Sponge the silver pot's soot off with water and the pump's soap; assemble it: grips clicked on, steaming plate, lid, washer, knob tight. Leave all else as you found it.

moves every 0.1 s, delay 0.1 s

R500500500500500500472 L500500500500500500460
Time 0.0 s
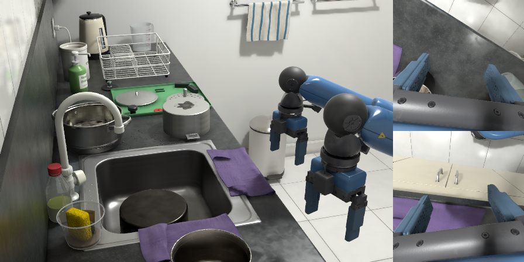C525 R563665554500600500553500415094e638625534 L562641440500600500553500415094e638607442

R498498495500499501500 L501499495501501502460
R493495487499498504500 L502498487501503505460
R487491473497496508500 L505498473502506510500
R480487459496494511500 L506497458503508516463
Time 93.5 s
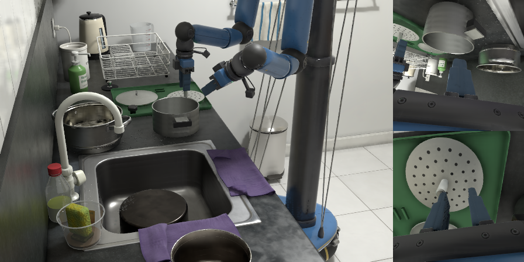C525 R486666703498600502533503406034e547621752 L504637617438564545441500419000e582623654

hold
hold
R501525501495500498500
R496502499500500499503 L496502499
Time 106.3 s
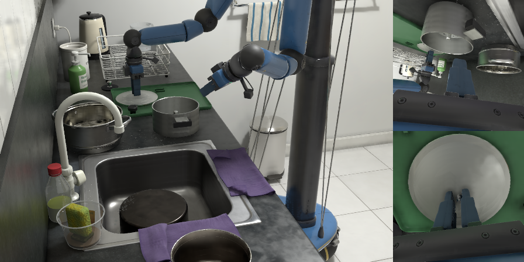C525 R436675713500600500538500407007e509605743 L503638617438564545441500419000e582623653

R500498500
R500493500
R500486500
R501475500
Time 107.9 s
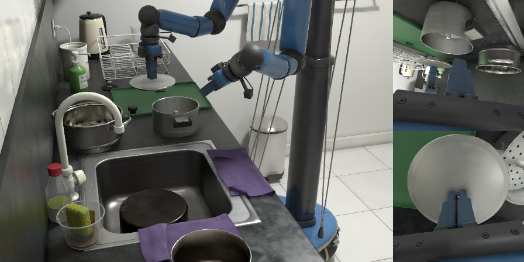C525 R458646676500600500556500417007e517604727 L503638617438564545441500419000e582623653

R527498456500493500500
R521498467499495500500
R513498479499497500500
R506499490
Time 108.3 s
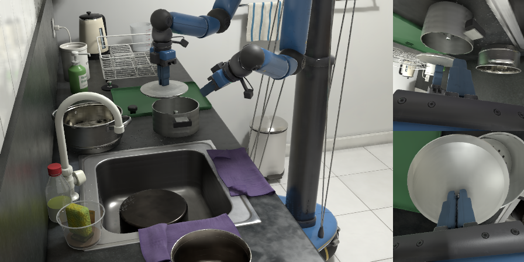C525 R469645657500600500564500423007e521600717 L503638616438564545441500419000e582623653

hold
hold
hold
R503500497
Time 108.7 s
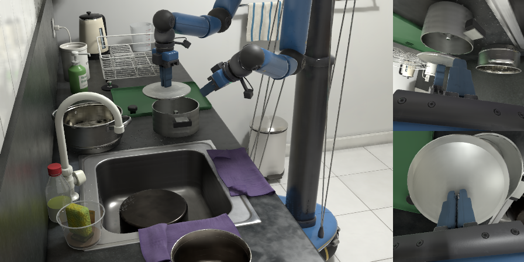C525 R471645655500600499565499424007e521600716 L503638617438564545441500419000e582623653

R507500493
R511501487
R515502483
R515504483
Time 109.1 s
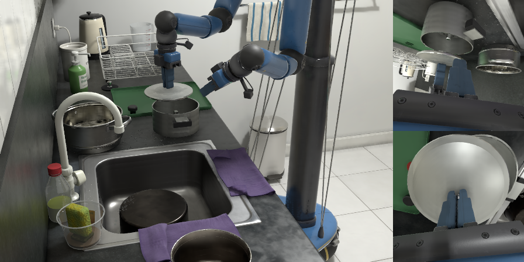C525 R473646651500600499565499424007e522599714 L503638617438564545441500419000e582623653

R513506486
R508509492
R503512496
R501512500
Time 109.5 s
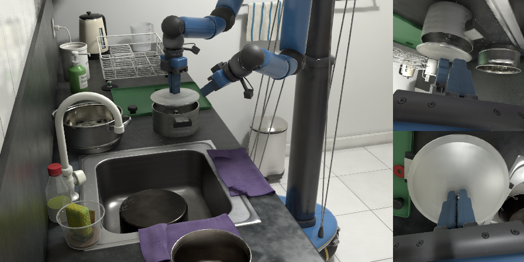C525 R479649645500600500565500424007e524598711 L503638616438564545441500419000e582623653

R500510500
R500508500
R500506500
R500504501
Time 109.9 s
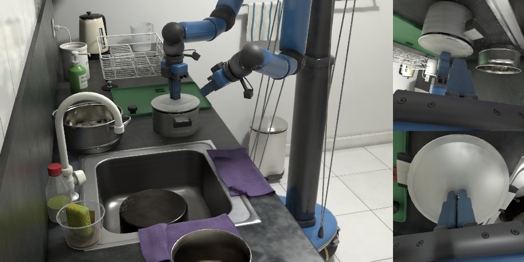C525 R479654645500600499565499424007e524598711 L503638617438564545441500419000e582623653

R500503501500500500518
R500501500
hold
hold
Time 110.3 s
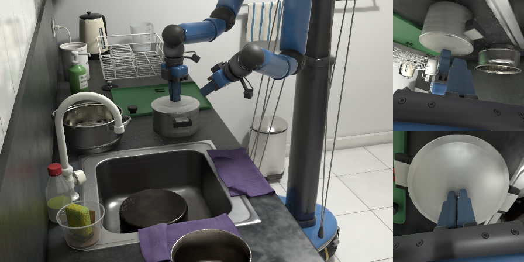C525 R479656645500600499565500424007e524598711 L503638617438564545441500419000e582623653

hold
hold
hold
hold
R500499501
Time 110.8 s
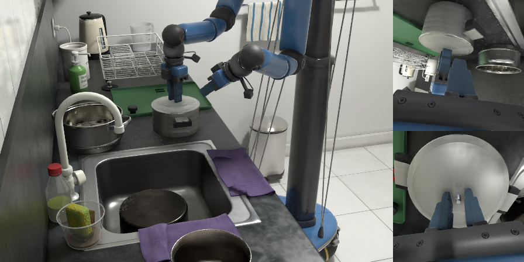C525 R479656645500600499565499424025e524598711 L503638617438564545441500419000e582623653

R500494501
R499489503500498500524
R495486510500493500500
R490486520500487500500
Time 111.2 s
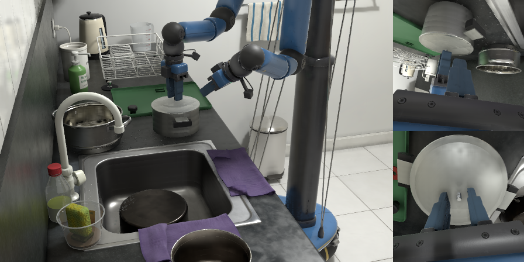C525 R479653645500600499566499425039e524598711 L503638617438564545441500419000e582623653

R485490530500480500500
R481496537500475500500
R480500540500473500500
R480504540500473500500
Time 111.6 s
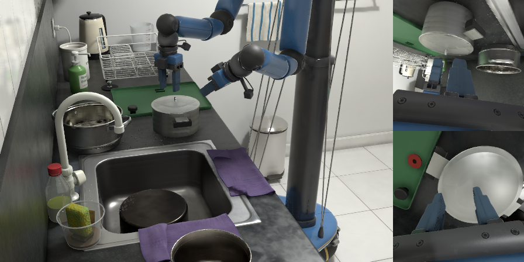C525 R472649658500600499584499446049e523603719 L503638617438564546441500419000e582623653

R482513535501473501500
R484521531501472501500
R487528527500473500500
R489530523500475500500
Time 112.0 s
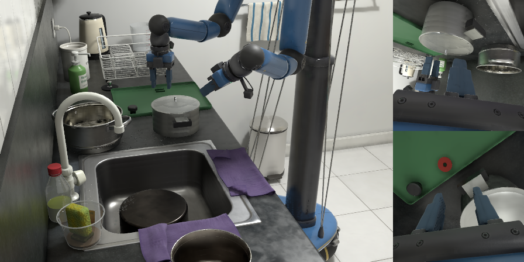C525 R464654674500600499599500486049e522607728 L503638617438564545441500419000e582623653

R491523517500482501500
R494515511500489501500
R498507505500494500500
hold
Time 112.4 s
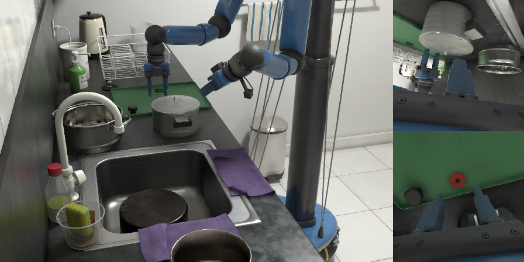C525 R460665682500600499599500514049e522609733 L503638617438564545441500419000e582623653

hold
hold
R500500500
hold
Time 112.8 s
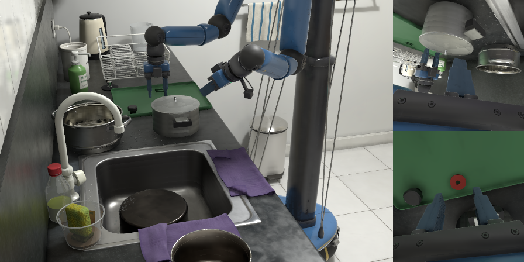C525 R460665682500600499599500516049e522609733 L503638617438564545441500419000e582623653

R500502501
R500506501
R500512501
R500519501
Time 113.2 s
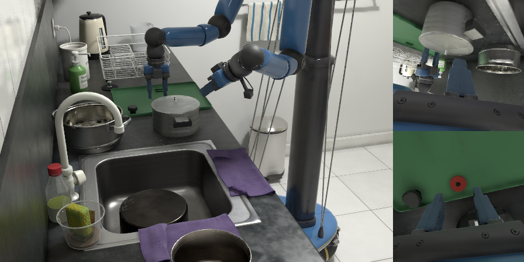C525 R460667682500600499599500516049e522610733 L503638617438564545441500419000e582623653

R500521501
R500519501
R499516500
R500515500
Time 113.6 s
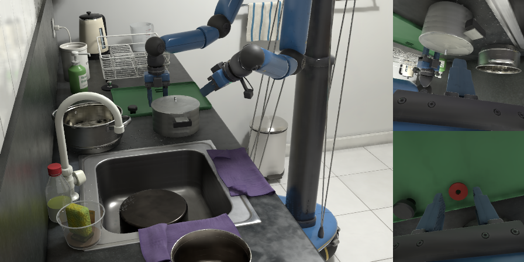C525 R460676683500600499599500516049e522609733 L503638617438564545441500419000e582623653

R500512500
R501508500
R500503500500500500460
R501501500500500500460
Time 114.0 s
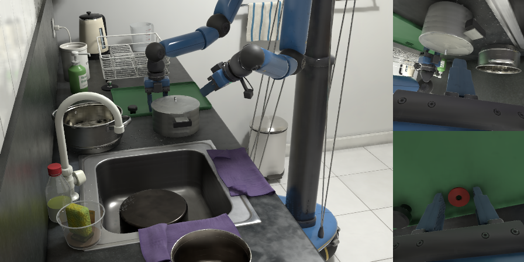C525 R460681682500600499599500516049e522609732 L503638617438564545441500419000e582623653

R500500500500500501460
hold
R500500500500500500462
hold
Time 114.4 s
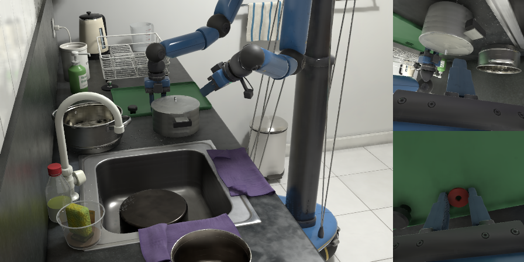C525 R460681682500600499599500516034e522609732 L503638617438564545441500419000e582623653

R500497500
R500491500
R501482501
R501472501
R500465500
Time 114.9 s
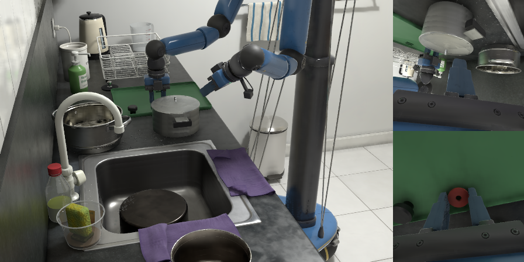C525 R460677682500600499599500516034e522610733 L503638617438564545441500419000e582623653

R500462499
R502461496501504499500
R506462489501509499500
R511467479500515500500
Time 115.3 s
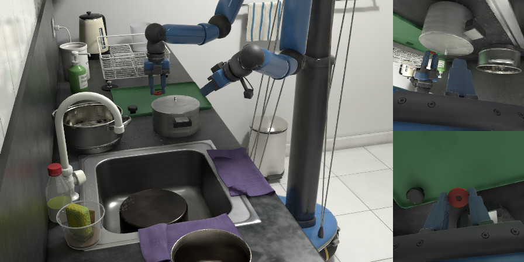C525 R461660682500600499599500513034e522609732 L503638617438564545441500419000e582623653

R517475468500521500500
R521484459500525499500
R524493454500526499500
R524497453500525500500
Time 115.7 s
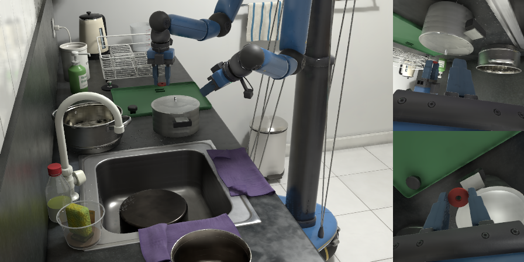C525 R467649669500600500599500483034e522606725 L503638617438564545441500419000e582623653

R523498454499524500500
R519498462499521500500
R513498474499515500500
R507499486500508500500
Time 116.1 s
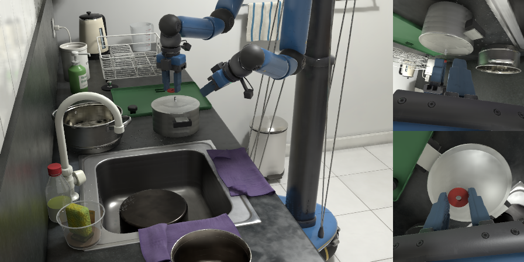C525 R477648649500600500586500450034e524599713 L503638616438564545441500419000e582623653

R503500495500503500500
hold
hold
hold
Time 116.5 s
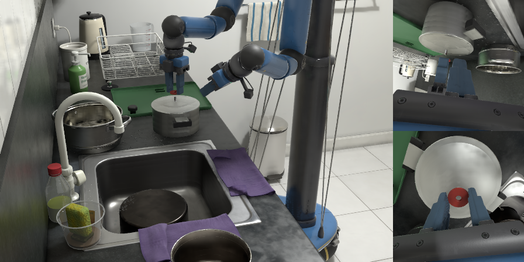C525 R479648645500600500582500443034e524597711 L503638617438564545441500419000e582623653

hold
R500501500
R500502500
R500503501
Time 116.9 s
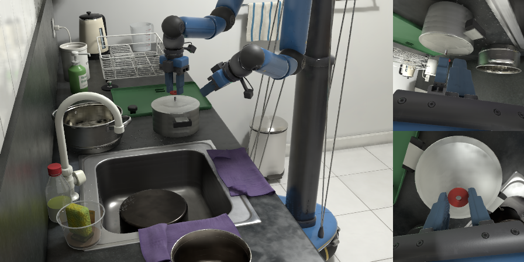C525 R479648645500600500582500443034e524597711 L503638617438564545441500419000e582623653

R500504501
R500505501
R500505500
R500505500
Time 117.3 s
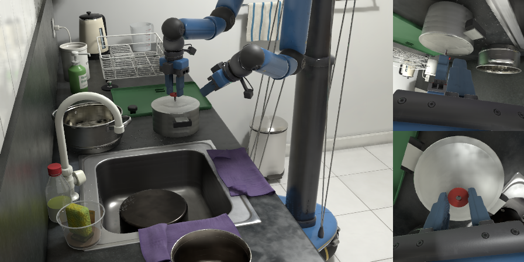C525 R479650645500600500582500443034e524598711 L503638617438564545441500419000e582623653

R501504500
R501505500
R500505500
R500504500
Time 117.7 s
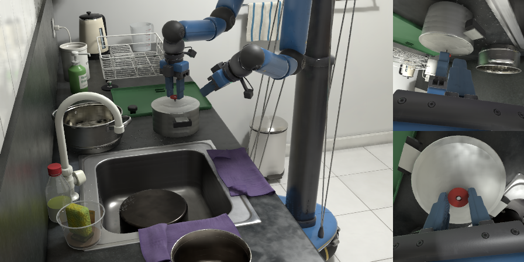C525 R479653645500600500582500443034e524598711 L503638617438564545441500419000e582623653

R500504500
R500505500
R500505500
R500503500
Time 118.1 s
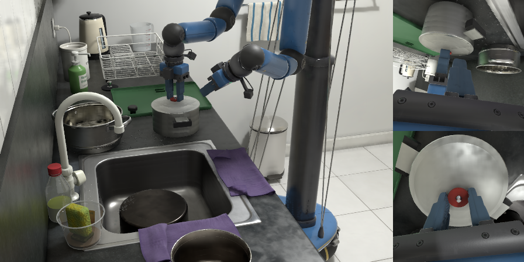C525 R479655645500600500582500443034e524598711 L503638617438564545441500419000e582623653

R500502500
hold
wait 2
R501500501500500500515
hold
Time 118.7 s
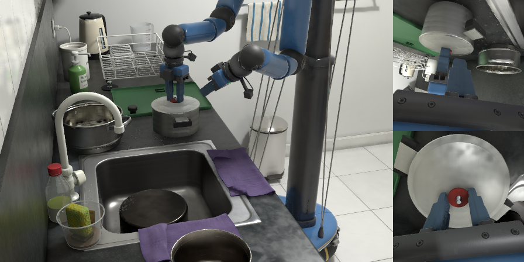C525 R479656645500600500582500443034e524598711 L503638617438564545441500419000e582623653

R500500500
hold
hold
hold
